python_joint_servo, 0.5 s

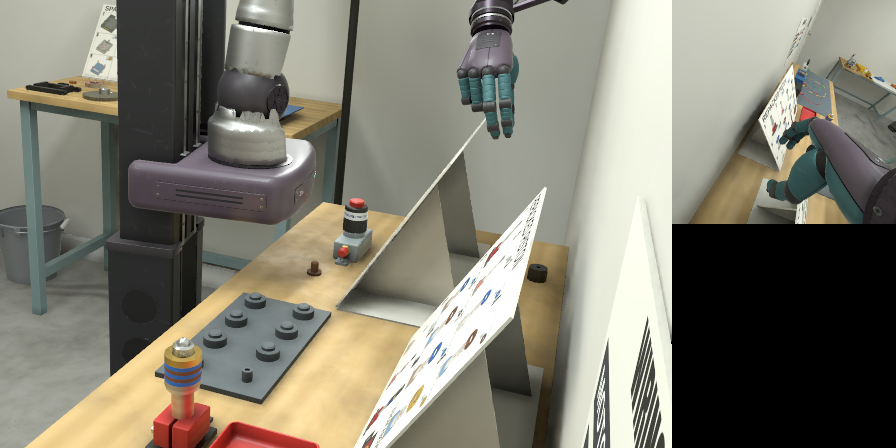R joints -59 9 -59 108 -35 67 122, 454 -93 321, 25 -7 -97, -21 -98 1, 56, tips 15 11 124, 24 82 125, 6 82 125, -10 40 66, -21 39 60. Torso joints 752. Base. Camera 354 -1195 536, -11 93 -34, 99 15 8
arm.servo_j([-1.030, 0.164, -1.026, 1.888, -0.610, 1.168, 2.132])
arm.gripper.move(0.056)
arm.move_thumb(0.015, 0.011, 0.124)
arm.move_index(0.024, 0.082, 0.125)
arm.move_middle(0.006, 0.082, 0.125)
arm.move_ring(-0.010, 0.040, 0.066)
arm.move_little(-0.021, 0.039, 0.060)
torso.move(0.752)
base.move(0.000, 0.000, 0.000)

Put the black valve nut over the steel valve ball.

arm.servo_j([-1.106, 0.211, -0.859, 1.807, -0.541, 1.193, 1.891])
arm.move_little(-0.021, 0.039, 0.059)
